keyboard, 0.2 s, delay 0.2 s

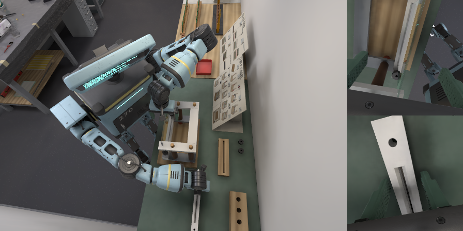R 32 1058 177, 0 100 0, 99 0 -16, 47. L -117 787 473, -1 100 0, -99 -1 13, 110. Base. Camera 1084, -8 85 52, 100 9 0

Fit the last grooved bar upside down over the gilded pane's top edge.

R> r2 x47 L> d1 r2
